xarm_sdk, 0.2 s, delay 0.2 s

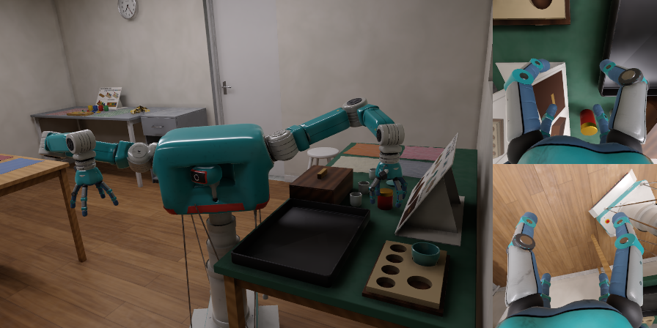R 306 -374 180, 0 0 -100, 0 100 0, 126, tips 0 -73 123, 72 0 123, 0 72 123, -72 0 123. L 287 597 128, 2 -1 -100, 27 -96 1, 94, tips 0 54 123, 54 0 123, 0 -54 123, -54 0 123. Base. Camera 1444 201 635, -95 -5 -29, -3 100 -8
right.set_servo_cartesian([305.7, -373.8, 180.3, -180.0, -0.1, -180.0])
right.set_gripper_position(850)
right.move_thumb(0.0, -72.6, 123.2)
right.move_index(72.4, 0.0, 123.3)
right.move_middle(0.0, 72.4, 123.3)
right.move_ring(-72.4, 0.0, 123.3)
left.set_servo_cartesian([286.6, 597.3, 128.4, 179.3, -0.8, 15.7])
left.set_gripper_position(636)
left.move_thumb(0.0, 54.0, 123.0)
left.move_index(54.2, 0.0, 123.4)
left.move_middle(0.0, -53.8, 123.2)
left.move_ring(-54.2, 0.0, 123.0)
base.move(0.0, 0.0, 0.0)

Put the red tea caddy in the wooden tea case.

right.set_servo_cartesian([305.5, -373.8, 180.1, -180.0, -0.1, -180.0])
right.move_thumb(0.0, -72.5, 123.2)
right.move_index(72.3, 0.0, 123.3)
right.move_ring(-72.3, 0.0, 123.3)
left.set_servo_cartesian([258.5, 606.4, 126.4, 179.2, -0.5, 15.6])
left.set_gripper_position(640)
left.move_thumb(0.0, 54.2, 123.0)
left.move_index(54.7, 0.0, 123.1)
left.move_middle(0.0, -54.1, 123.2)
left.move_ring(-54.5, 0.0, 123.0)
